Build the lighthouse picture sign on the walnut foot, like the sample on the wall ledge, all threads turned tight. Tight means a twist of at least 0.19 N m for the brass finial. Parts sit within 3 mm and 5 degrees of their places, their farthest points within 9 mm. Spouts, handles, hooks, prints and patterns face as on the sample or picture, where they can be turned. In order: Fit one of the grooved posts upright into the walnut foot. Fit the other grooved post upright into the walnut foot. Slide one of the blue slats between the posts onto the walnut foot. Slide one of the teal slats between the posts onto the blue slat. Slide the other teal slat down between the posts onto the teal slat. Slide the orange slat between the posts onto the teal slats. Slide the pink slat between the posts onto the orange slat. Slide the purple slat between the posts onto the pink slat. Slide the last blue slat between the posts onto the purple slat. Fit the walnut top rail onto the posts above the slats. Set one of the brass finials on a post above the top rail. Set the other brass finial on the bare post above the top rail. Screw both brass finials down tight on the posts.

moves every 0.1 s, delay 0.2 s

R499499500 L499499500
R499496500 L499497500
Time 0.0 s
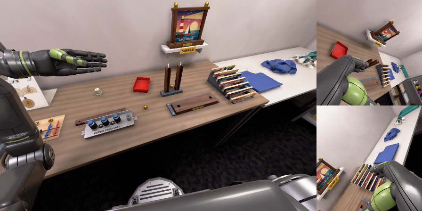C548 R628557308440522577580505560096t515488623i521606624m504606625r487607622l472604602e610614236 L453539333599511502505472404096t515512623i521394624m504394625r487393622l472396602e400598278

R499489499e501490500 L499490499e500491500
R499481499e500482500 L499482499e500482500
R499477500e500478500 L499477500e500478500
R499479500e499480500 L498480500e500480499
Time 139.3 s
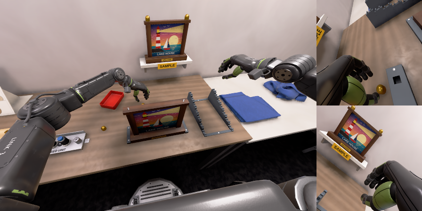C548 R581573369482587546470451582020t515529625i521565626m504565626r488565622l472566609e634555261 L476623376500600500411500454038t515480625i521427626m504427625r487426622l473424609e417568301

hold
hold
hold
L499505499
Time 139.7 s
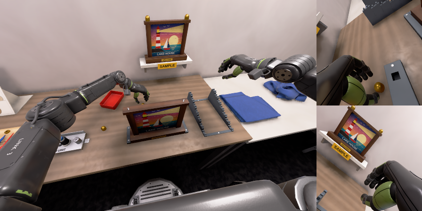C548 R581573369482587546470451582020t515529625i521565626m504565626r488565622l472566609e634555261 L476627377500600500410500456038t515480625i521427626m504427625r487426622l473424609e420571302

L500512499
L500516499
L500516499t500494500i500506500m500505500r500505500l500505500
L500514499
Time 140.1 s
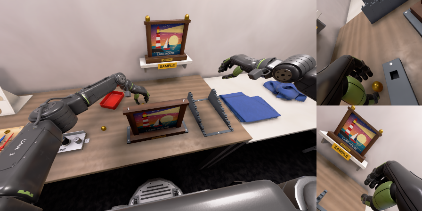C548 R581573369482587546470451582020t515529625i521565626m504565626r488565622l472566609e634555261 L476631377500600500410500456038t515480625i521427626m504427625r487426622l473424609e420573302

L499511499t500494500i500506500m500505500r500505500l500505500
L499505499t500495500i500506500m500505500r500505500l500505500
Lt500495500i500506500m500505500r500505500l500505500
Lt500495500i500506500m500505500r500505500l500505500
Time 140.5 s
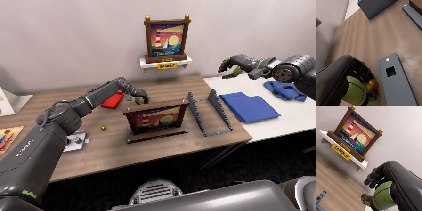C548 R581573369482587546470451582020t515529625i521565626m504565626r488565622l472566609e634555261 L476637377500600500410500456026t515474625i521433626m504432625r487431622l473430609e422576302

Lt500500499i500501500m500505500r500505500l500505500
Li500501499m500505500r500505500l500505500
L499498498t500497499i500503499m500501500r500507500l500506500
L499494498t501489498i500507498l500505500
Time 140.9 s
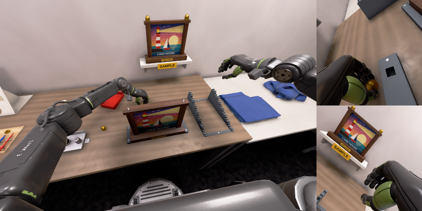C548 R581573369482587546470451582020t515529625i521565626m504565626r488565622l472566609e634555261 L476637377500600500410500456021t515474625i521436626m504438626r487438622l472436609e422577302

L499488499t501483497i500510498m501501499e498491501
L499482499t501482495i500511497m501504498
L499479499t501487497i499510498
L499481498t501486496i499511497
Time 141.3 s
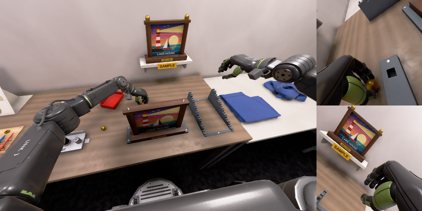C548 R581573369482587546470451582020t515529625i521565626m504565626r488565622l472566609e634555261 L476633377500600500410500456019t515471624i522436626m504437626r487444622l472442609e422575302

L499485499t502484495i499512496m500506497
L499492499t502482494i499513495
Lt502482495i499513496
hold
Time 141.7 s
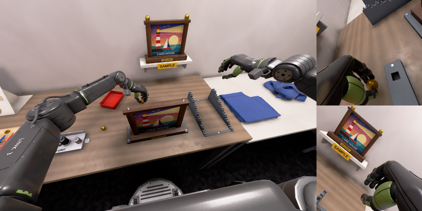C548 R581573369482587546470451582020t515529625i521565626m504565626r488565622l472566609e634555261 L476627377500600500410500456018t515471624i522437626m504438625r487444622l472442609e420571302

hold
L502489497
L504478495501499500500
L506466493501497500500
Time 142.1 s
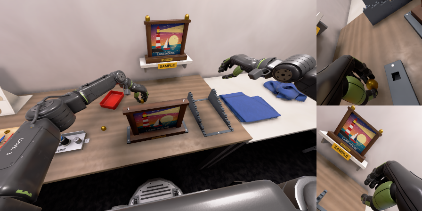C548 R581573369482587546470451582020t515529625i521565626m504565626r488565622l472566609e634555261 L476626377500600500410500456018t515471625i522437626m504438625r487444622l472442609e420571302

L508459491500497500500e493476500
L511454489500496500500e494471500
L514453486500495500500
L517455483500493500500
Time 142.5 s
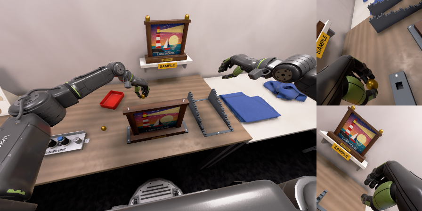C548 R581573369482587546470451582020t515529625i521565626m504565626r488565622l472566609e634555261 L479611374500600501412500452018t515471625i522437626m504438625r487444622l472442609e416564302

L520458481500492500500
L523460479500491500500
L525462478499491500500e507468499
L526463476499490499500e509468499
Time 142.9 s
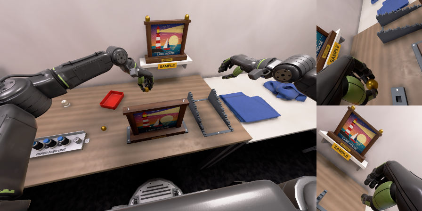C548 R581573369482587546470451582020t515529625i521565626m504565626r488565622l472566609e634555261 L488592367499600501418500443018t515471625i522437626m504438625r487444622l472442609e414551301

L528463475500489499500t503482495
L530468474500489500500
L532474472500488500500
L534481470500487499500
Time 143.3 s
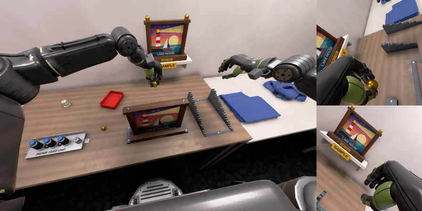C548 R581573369482587546470451582020t515529625i521565626m504565626r488565622l472566609e634555261 L500577357500600501428500431018t515471625i522437626m504438625r487444622l472442609e417538300

L536486468500486499500e528473498
L536492468500486500500e533474498
L534497470500486500500e535479499
L529503474500488500500e532487500
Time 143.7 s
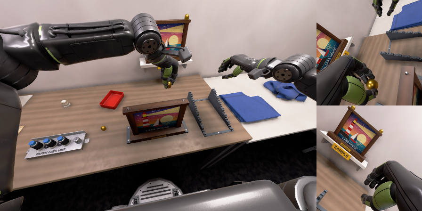C548 R581573369482587546470451582020t515529625i521565626m504565626r488565622l472566609e634555261 L515569344500600501443501418018t516471625i522437626m504438625r487444622l472442609e426526299

L523509479500491500500e527493500
L515511485499494499500e521498501
L510509490500496499500
L504504494500498500500
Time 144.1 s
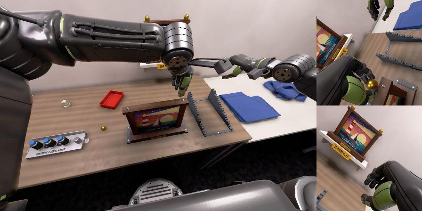C548 R581573369482587546470451582020t515529625i521565626m504565626r488565622l472566609e633555261 L527572334499600501457501410018t516471625i522437626m504438625r487444622l472442609e439519299

hold
hold
L499503499
L499507499
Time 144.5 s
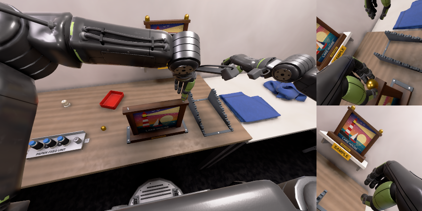C548 R581573369482587546470451582020t515529625i521565626m504565626r488565622l472566609e634555261 L529574333499600501459500409018t516471625i522437626m504438625r487444622l472442609e443519299

L499508499
L499506499
hold
L499500498
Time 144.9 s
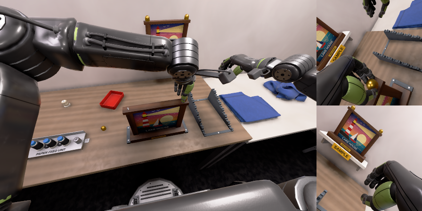C548 R581573369482587546470451582020t515529625i521565626m504565626r488565622l472566609e634555261 L529577333499600501459500409018t516471625i522437626m504438625r487444622l472442609e443520300

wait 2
Lt501491498i499507498m500503499
Lt501500500i500501500m500501500
Lt500502500i500498500m500498500r500498500l500498500
Lt500504500i500496500m500496500r500495500l500495500
Lt500509499i500489499m500489499r500484500l498486500
Li499490499m500490500l500486500
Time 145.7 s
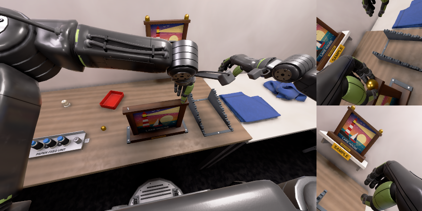C548 R581573369482587546470451582020t515529625i521565626m504565626r488565622l472566609e634555261 L530578333499600501459500409022t515473625i522435626m504437625r487443622l472441609e443521300

L499499499t500504500i499495499m500494500
Lr500496500l501495500
Lt500498500
L499498499i500501500
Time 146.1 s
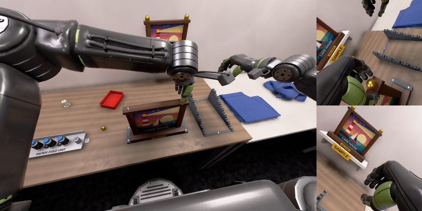C548 R581573369482587546470451582020t515529625i521565626m504565626r488565622l472566609e634555261 L529578333499600501459500409038t515480625i521426625m504427625r487428622l472426609e443521300

L495494499500499499500
L487487499500498499500
L476483498500498500500t500501500r500499500l500499500
L464481497500497500500i500499500
L455484498500496500500e463492488
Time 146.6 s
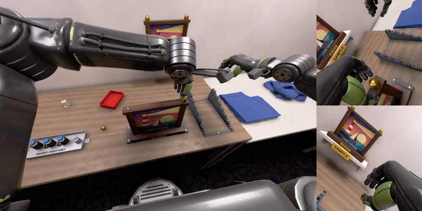C548 R581573369482587546470451582020t515529625i521565626m504565626r488565622l472566609e633555261 L527576333500600501461501408036t516479624i521427625m504427625r487427622l472425609e440520300

L450491498500495500500e459495486
L448498498500495500500e458501485
L448500499500495500500e458505484
L448502499500495500500e459507482
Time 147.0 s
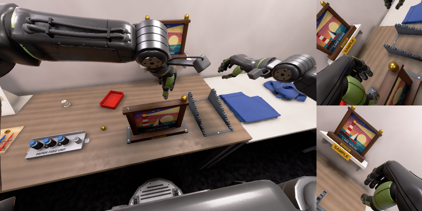C548 R581573369482587546470451581020t515529625i521565626m504565626r488565622l472566609e634555261 L509570332500600501466501406038t515480624i521426625m504427625r487426622l472424609e424517295

L448505498500495501500e460509481
L449508498500495501500e462511479
L449511498499496500500
L450514498499496500500
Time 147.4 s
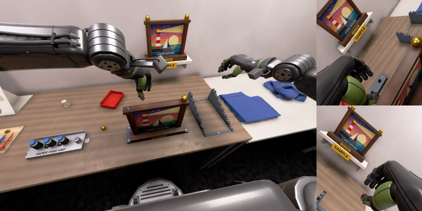C548 R581573369482587546470451582020t515529625i521565626m504565626r488565622l472566609e634555261 L487571332500600502473502404038t515480624i521426625m504427625r487426622l472424609e405520286

L451516499500495500500
L452519499500495501500
L453522498500496501500e473520473
L453524498500496500500e475519470
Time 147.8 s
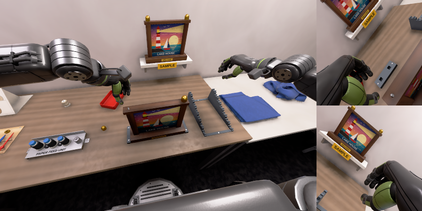C548 R581573369482587546470451582020t515529625i521565626m504565626r488565622l472566609e634555261 L465577332500600501480501402038t515480624i521426625m504427625r487426622l472424609e389528275

L453523498500496500500
L457524498500496500500
L463526499500496500500
L470527499500497500500
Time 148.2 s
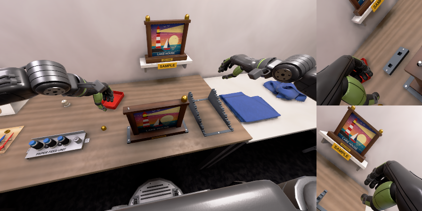C548 R581573369482587546470451582020t515529625i521565626m504565626r488565622l472566609e634555261 L444588332500600501487501401038t515480624i521426625m504427625r487426622l472424609e378537262

L478527499
L485528499501499500500
L490529499501499501500
L492529499500499500500e500507501
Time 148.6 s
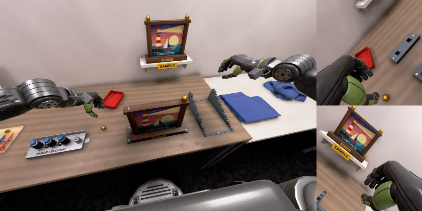C548 R581573369482587546470451582020t515529625i521565626m504565626r488565622l472566609e634555261 L431600332500600501491501400038t515480624i521426625m504427625r487426622l472424609e373545254

L491530499500499500500
L491530499500499500500
L492531498500499500500
L492527499
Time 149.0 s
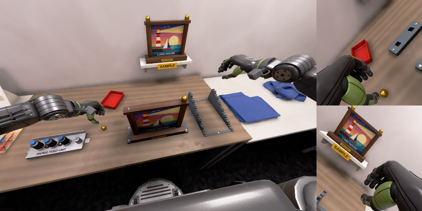C548 R581574369482587546470451582020t515529625i521565626m504565626r488565622l472566609e634555261 L427614332500600501492501400038t515480624i521426625m504427625r487426622l472424609e372550253

L494520499501499500500
L497512499
L498505499
L499500499500500500500
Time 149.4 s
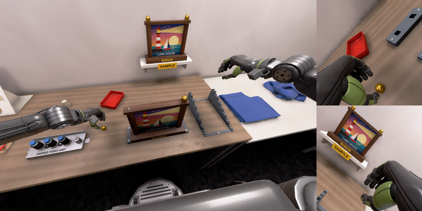C548 R581574369482587546470451582020t515529625i521565626m504565626r488565622l472566609e634555261 L424626332500600501494501400038t515480624i521426625m504427625r487426622l472424609e372555253

hold
hold
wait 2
L501499500
hold
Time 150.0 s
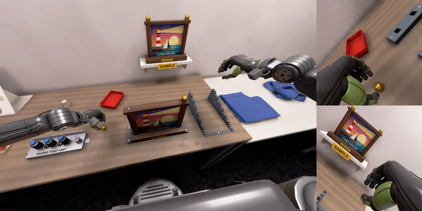C548 R581574369482587546470451582020t515529625i521565626m504565626r488565622l472566609e634555261 L423627332500600501494501400038t515480624i521426625m504427625r487426622l472424609e372555253

hold
hold
R494498495499497499500t500492500i500508500m500508500r500508500l500509501 L499505499
R488496491498493497500 L499512499
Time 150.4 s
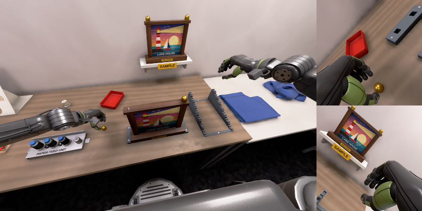C548 R581574369482587546470451582020t515529625i521565626m504565626r488565622l472566609e634555261 L423627332500600501494501400038t515480624i521426625m504427625r487426622l472424609e372555254

R481495487497489495500 L499517499
R476495484495487495500 L499517499t500495500i500505500m500505500r500506500l500504500
R473494481495485494500 L499514499e502502506
R473494480495484493500 L500510499i500505500m500505500r500506500l500504500e502502505
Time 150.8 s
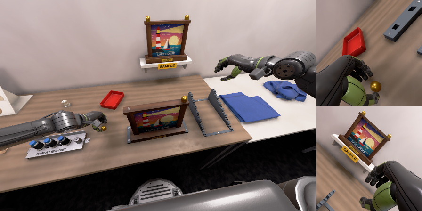C548 R575573365481590540458456579035t515522625i521572626m504572626r488573622l472575610e634555263 L423633333500600501494501400038t515480624i521427625m504427625r487426622l472424609e373557255

R473494481495484494500 L500505499t499496500i500505500m500505500r500506500l500505500
R472494481495484494500 L500501499t499496500i500505500m500505500r500506500l500505500
R472494481494484493500 Li500505500m500505500r500506500l500505500
R472494481494484494500 Lt500496500i500505500m500505500r500506500l500506500
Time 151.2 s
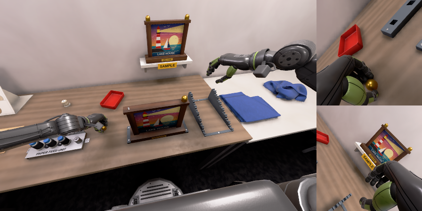C548 R564570356481594529436466569036t515522624i521573626m504573626r488573622l472575610e633555268 L423637333500600501494501400025t515474624i521433625m504434625r487435622l472431610e373558256

R472494481495484494500 Lt500501500i500501500m500505500r500506500l500506500
R472494481495485494500 L500498499t501497499i500502499m500500499r500503500l501506500
R472495481495485494500 L500494499t501489497i500505498m501501499
R472494481495484494500e486493526 L500488499t502482495i499508497m501502498
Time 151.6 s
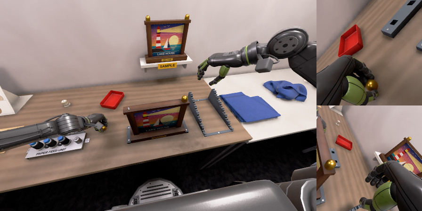C548 R552568348486598517418479553036t515522624i521573626m504573626r488573622l472575610e629554277 L423637333500600501494501400021t515474625i521436626m504439626r487442622l472438610e373558256

R472494481494484494500e483491528 L500483499t501482495i499509498m500504499
R472495481494485494500e482490527 L500480499i499510497m500505498
R474496482495486494500e481493526 L500482499t501485496
R477495483496487495500 L500485499
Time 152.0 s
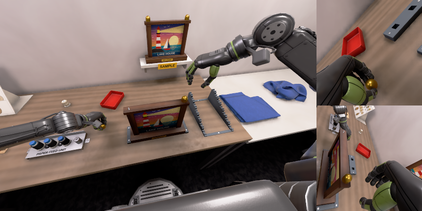C548 R540567339492600506406491533036t515522624i521573626m504573626r488573622l472575610e623551289 L423632333500600501494501400018t515470624i521436626m504437625r487442622l473440610e373557255

R483496487497490496500 L500492499
R489497491498493497500 L500496499
R495498496
R499499498
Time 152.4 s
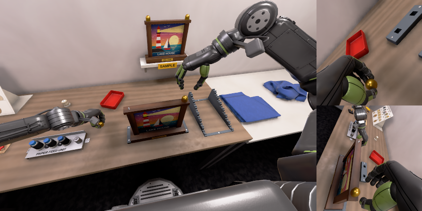C548 R531565333500600500401500516036t515522624i521573626m504573626r488573622l472575610e616548299 L423627332500600501494501400018t515470624i521436625m504437625r487442622l473440610e373555254

hold
hold
hold
hold
hold
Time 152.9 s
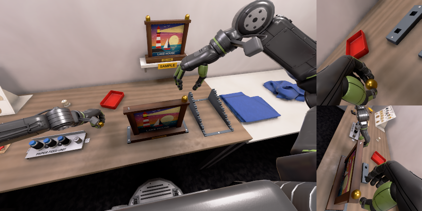C548 R530565332500600499401500515036t515522624i521573626m504573626r488573622l472575610e615548300 L423627332500600501494501400018t515470624i521436625m504437625r487442622l473440610e373555253

R501499500
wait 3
R501500498500496500500 L503487499500499500500
R501500498500492500500 L505475498500498500500
R501499499500488500500 L508462498500497500500
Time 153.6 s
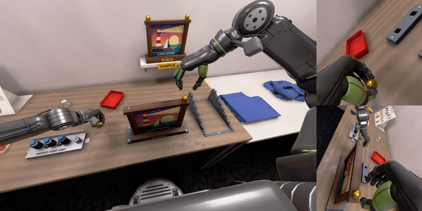C548 R530565333500600499401500515036t515522624i521573626m504573626r488573622l472575610e615548300 L423627332500600501494501400018t515470624i521436625m504437625r487442622l473440610e373555253

R500500499500485500500 L510453497500496500500e502482501
R500500499500483500500 L514449496500494500500
R501501499500482500500 L518449495500493500500
R501501499500482500500 L523450495499491500500
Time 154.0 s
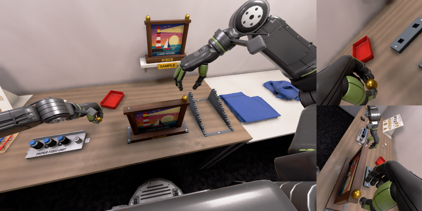C548 R530565332500600499400500498036t515522624i521573626m504573626r488573622l472575610e613549302 L426612332500600501498501400018t515470624i521436625m504437625r487442622l473441610e373550253

R501501499500482500500 L527451494499490500500
R501501499500482500500 L530453493500489500500e518468524
R501501499500482500500 L531455493500488500500e523464525
R500501499500482500500e487499510 L535459492500487501500
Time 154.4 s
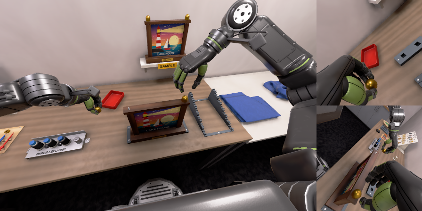C548 R530566332500600499404500470036t515522624i521573626m504573626r488573622l472575610e608551306 L436590329500600501511501401018t515470624i521436625m504437625r487442622l473441610e376540259

R500501499500482500500 L540465491500485500500
R500501498500482500500 L545475490500483500500
R500501499500482500500 L547485490499482500500e550467535
R501502499500482500500 L543497491500484500500e549475531
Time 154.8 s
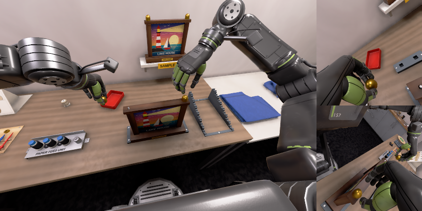C548 R530566332500600499416499445036t515522624i521573626m504573626r488573622l472575610e603550310 L451572326500600501531501405018t515470624i521436625m504437625r487442622l473441610e388524271

R500502499501482500500 L535506492500486500500e543486526
R499502498501482500500 L524512494500490499500e531496519
R499501498500482500500 L515511496500494499500
R498502498500482499500e487496507 L506507497
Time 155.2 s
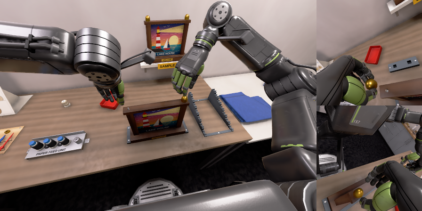C548 R530568332499600499435499424036t515522624i521573626m504573626r488573622l472575610e597551314 L469571322499600501553501415018t515470624i521436625m504437625r487442622l473441610e409514284

R498502499500482499500e489491505
R499502499500482500500e490490504
R499503498500482500500e490484503
R499502499501482500500e491477501
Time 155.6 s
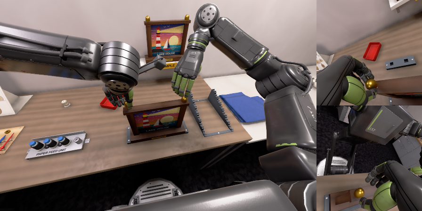C548 R530570332500600499458499409036t515522624i521573626m504573626r488573622l472575610e592550317 L474575321500600501558501418018t515470624i521436625m504437625r487442622l473441610e414514287

R500502499501482500500e492474499
R500502499500484500500e492478499
R500502499500486500500e491480499
R500502499500489500500e492483499
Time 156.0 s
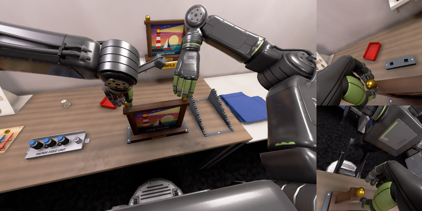C548 R530571332500600499485499401036t515522624i521573626m504573626r488573622l472575610e589541317 L474575321500600501557501418018t515470624i521436625m504437625r487442622l473441610e414514287

R500500498500493500500
hold
R499499499501499500500
hold
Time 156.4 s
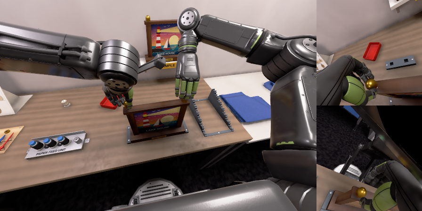C548 R531572332500600499501499400036t515522624i521573626m504573626r488573622l472575610e586534316 L474575322500600501557501418018t515470624i521436625m504437625r487442622l473441610e414514287

hold
hold
hold
R499499498
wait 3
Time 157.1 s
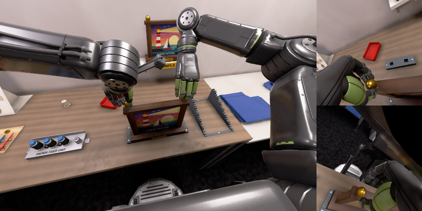C548 R530572332500600499502499400036t515522624i521573626m504573626r488573622l472575610e586534317 L474575321500600501557500418018t515470624i521436625m504437625r487442622l473441610e414514287

R500505498500499499500t500501500i500499500m500499500r500499500l500499500 L499503498501499500500
R500511498 L499507497
R499513499e500504501 L499508498
R500511499t500505500i500493500m500494500r500495500l500496500e500503501 L500506499t503486496
R500509498t500505500r500495500e500503501 L500503498
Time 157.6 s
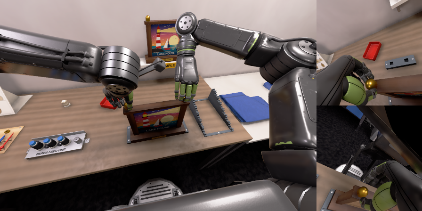C548 R530575332501600499503499400035t515522624i521572626m504572626r488572622l472574610e586535317 L474577321500600501558501419018t515470624i521436625m504437625r487442622l473441610e414514288

R500508498t500505500i500492500m500494500r500495500l500496500
R500505499t500505500i500492500m500494500r500495500l500495500
Rt500505500i500492500m500494500r500495500l500494500
Rt500499500i500498499m500494500r500495500l500494499
